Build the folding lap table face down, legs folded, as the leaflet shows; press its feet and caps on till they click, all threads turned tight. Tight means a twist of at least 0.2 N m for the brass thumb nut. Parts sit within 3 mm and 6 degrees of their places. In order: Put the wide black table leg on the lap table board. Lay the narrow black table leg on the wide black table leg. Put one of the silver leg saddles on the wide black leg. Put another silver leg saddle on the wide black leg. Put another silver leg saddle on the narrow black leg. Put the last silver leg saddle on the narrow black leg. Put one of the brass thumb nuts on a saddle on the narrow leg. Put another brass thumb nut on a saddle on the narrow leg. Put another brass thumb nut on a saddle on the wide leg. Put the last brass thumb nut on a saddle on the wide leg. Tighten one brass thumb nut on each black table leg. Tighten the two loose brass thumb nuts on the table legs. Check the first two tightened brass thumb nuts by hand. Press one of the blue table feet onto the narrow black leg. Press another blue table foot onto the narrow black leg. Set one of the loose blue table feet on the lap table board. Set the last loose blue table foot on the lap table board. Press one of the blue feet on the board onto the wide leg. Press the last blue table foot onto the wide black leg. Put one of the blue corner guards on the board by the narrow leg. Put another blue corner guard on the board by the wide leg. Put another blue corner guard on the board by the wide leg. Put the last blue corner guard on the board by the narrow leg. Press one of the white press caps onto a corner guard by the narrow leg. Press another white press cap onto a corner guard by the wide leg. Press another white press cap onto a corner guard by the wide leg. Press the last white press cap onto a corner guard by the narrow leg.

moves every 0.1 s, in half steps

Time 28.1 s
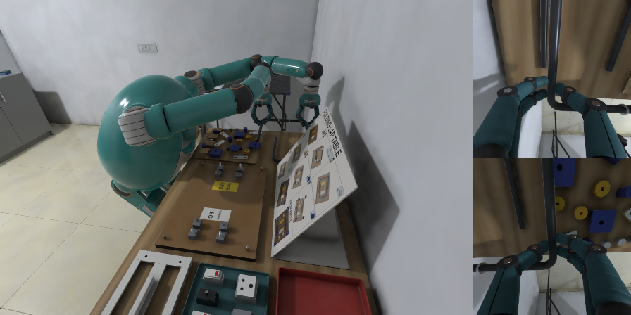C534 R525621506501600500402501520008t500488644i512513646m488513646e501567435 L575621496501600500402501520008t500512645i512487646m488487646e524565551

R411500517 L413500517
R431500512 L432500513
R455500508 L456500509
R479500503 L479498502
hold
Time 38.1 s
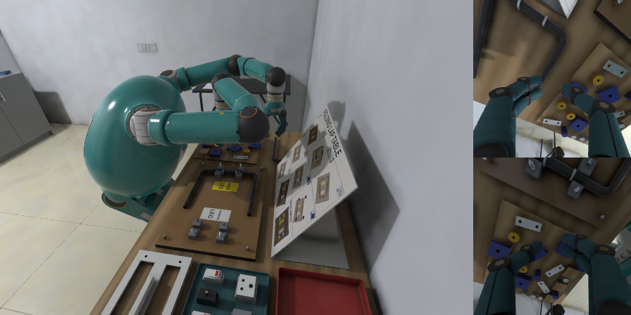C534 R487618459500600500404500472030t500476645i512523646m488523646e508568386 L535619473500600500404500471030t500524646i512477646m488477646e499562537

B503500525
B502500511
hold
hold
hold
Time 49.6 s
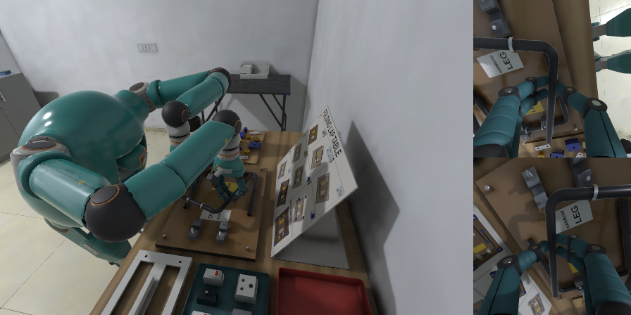C534 R492621377500600500415500553007t500488645i512512646m488512646e449572318 L456621396500600500415500553007t500512645i512488646m488488646e483560466

R506500496500490500500 L500500485500490500500
R514500493500480500500 L502500468500480500500
R518500489500474500500 L503500455500474500500
R519500487500470500500 L504500449500470500500
R518500489500468500500 L505498445500468500500
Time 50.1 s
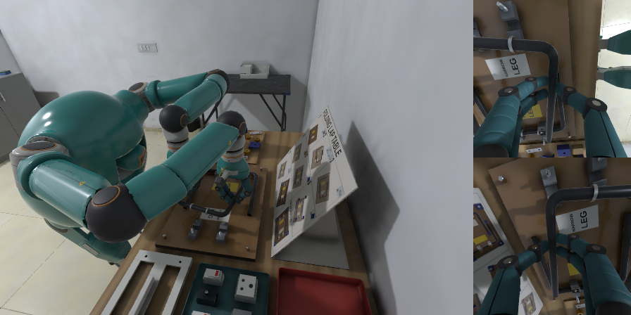C534 R496621375499600500407499537007t500488644i512512646m488512646e449573318 L457621387500600500407500537007t500512645i512488646m488488646e481560458

R517500488500470500500 L504500447500470500500
R511508490501478498500 L503510460498476499500
R508516493499486497500 L502516472498486499500
R504512495498492499500 L501512487500494500500
L500504496500498500500
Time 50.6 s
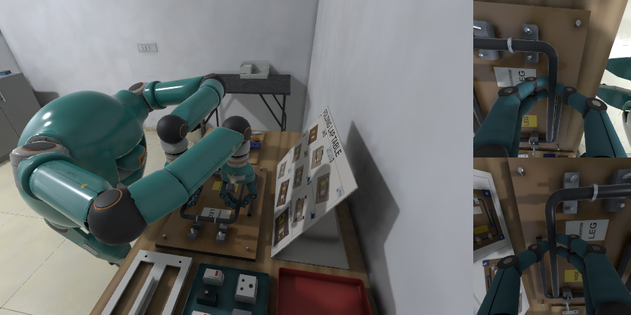C534 R498623373499600500402499519007t500488644i512512646m488512646e449574318 L458623378500600500402500519007t500512645i512488646m488488646e479561450

hold
hold
R503510499 L500512500
R503522497 L501524498
R503530497 L501530498
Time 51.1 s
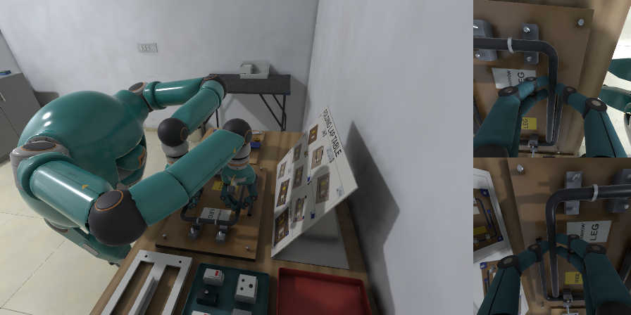C534 R499626373499600500402499519007t500488644i512512646m488512646e449575318 L458626378500600500402500519007t500512645i512488646m488488646e479563449

R501528498501502498500t500520490m500482491 L500530500
R500522500 L499526502
R500518500 L497520501
R502514501 L498514499
R502512501 L498512499
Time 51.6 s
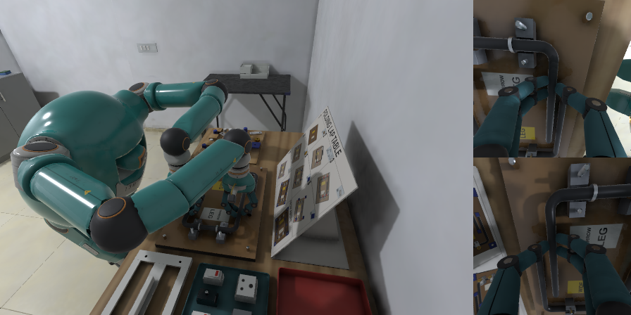C534 R499632372500600500402500520007t500488644i512512646m488512646e449579317 L458632378500600500402500519007t500512645i512488646m488488646e480566449

hold
hold
hold
R500502500 L500504500
R500506500 L500508500
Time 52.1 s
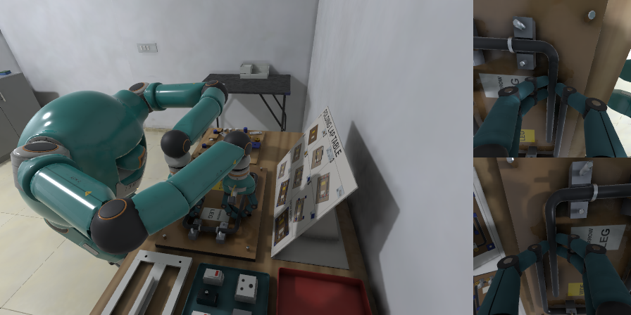C534 R499633372500600500402500520007t500488644i512512646m488512646e448579317 L458633377500600500402500519007t500512645i512488646m488488646e480567449

R500508500 L498508499
R500506500 L498506499
R502504501
L500502500
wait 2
R501500498t500510496i500491497m500491497 L498500499t500489496i500509497m500509497
R499498497t500501500i500499500m500499500 L496500498t500499500i500501500m500501500
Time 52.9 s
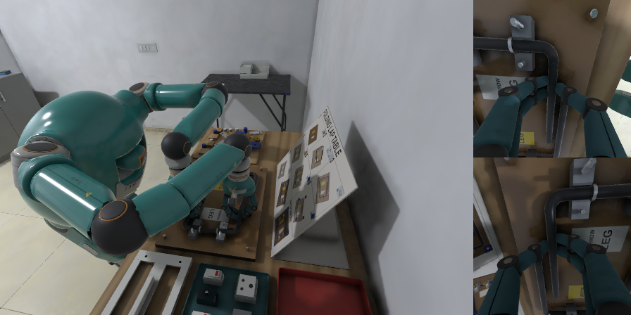C534 R499634372500600500402500520008t500488645i512513646m488513646e448580317 L458634377500600500402500519008t500512645i512488646m488488646e480568449

Rt500499500i500501500m500501500 Lt500502500i500499500m500499500
Rt500498500i500503500m500503500 Lt500503500i500498500m500498500
Rt500497499i500503499m500503499 Lt500504499i500497499m500497499
Rt500493500i500506500m500506500 Lt500507500i500494500m500494500
Li500493499m500493499
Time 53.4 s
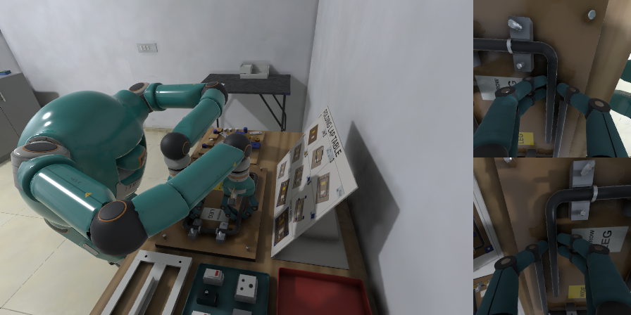C534 R499634372500600500402500520016t500484645i512517646m488517646e448580317 L458634377500600500402500519017t500517645i512483646m488483646e480568449

Li500495500m500495500
R500498500t500497500 L502496501t500504500i500496500m500496500
R500478500e500482500 L500476500t500504500
R499454497i500501500 L499452502
R494432493 L501434512500498500500e500456515
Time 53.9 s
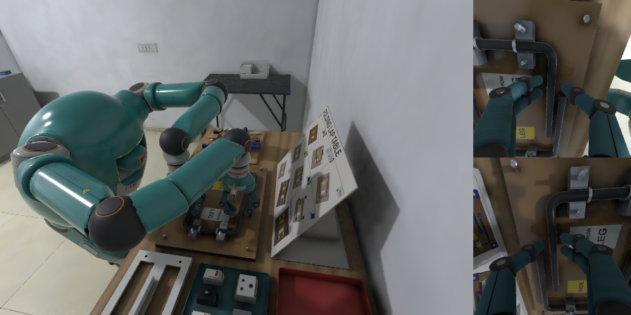C534 R499629372500600500402500520025t500478645i512520647m488520647e448577317 L458629377500600500402500519030t500524645i512477646m488477646e479565449

R487424485500502500500 L505428527500496500500i500499500
R470424469500504500500 L512442556500490500500
R456430451499508502500 L516466584500484500500
R444438435499510502500 L519486603500482500500
R437446427499510502500e434470437 L519496608500482500500
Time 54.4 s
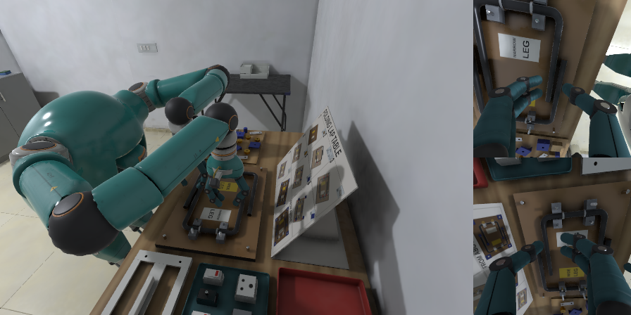C534 R489610362500600500403500525026t500478645i512521647m488520647e440568308 L461617395500600499400500509031t500525645i512477646m488477646e483557467

R434450424500510500500e424468439 L520500610502480501500
R432450423499512502500e420470444 L521500613502480501500
R434452424501512503500e421476451 L519502612502480501500e484498616
R436450424499510502500e416476457 L520500610502480501500e476494614
R434450424499510502500 L520498610502480501500e465496616
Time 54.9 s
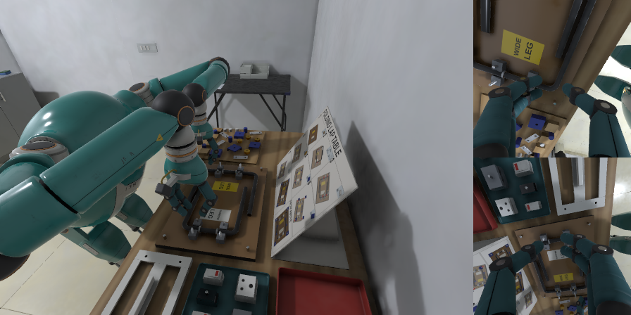C534 R471596341501600500406500535026t500478645i512521647m488520647e418560293 L467617425500600499401500490031t500525645i512477646m488477646e480556499

R434450424499512502500 L519500612502480501500e454500620
R435450426499512502500 L521500613502480501500e443500615
R439452431499510502500 L521500613502480501500e432500610
R454464446499508502500 L519500612502480501500
R470478464 L519500612502480501500
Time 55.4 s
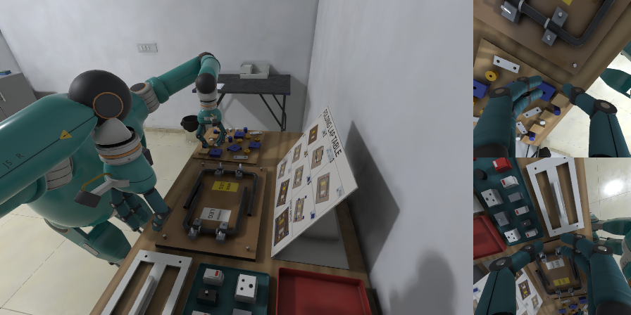C534 R455584323500600500410500544026t500478645i512521647m488520647e396555287 L472617455500600499404499471031t500525645i512477646m488477646e464557530

R486490483500502500500 L521500613500482500500
L521500613501482498500
L519500612503480499500
L519500612502480501500
L519500612502480501500
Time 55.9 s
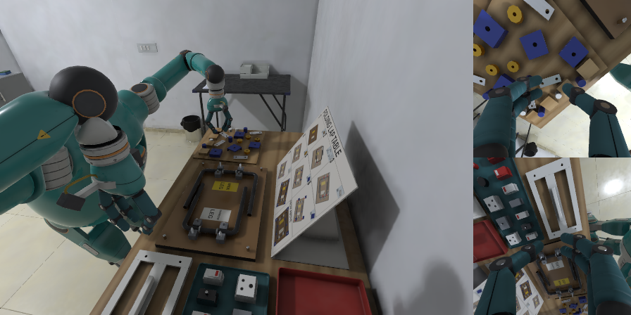C534 R453582320500600500410500544026t500478645i512521647m488520647e393555287 L478617485500600499411499455031t500525645i512477646m488477646e438557549

L518504609502480501500
L515518597502482501500
L513532578501486498500
L510540546501492498500
L504538520
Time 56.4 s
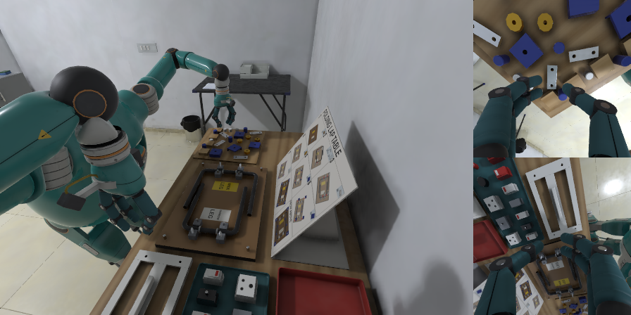C534 R453582320500600500410500544026t500478645i512521647m488520647e394555287 L482623507500600499418499442031t500525645i512477646m488477646e423555553

L503524503
hold
hold
hold
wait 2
R502500501
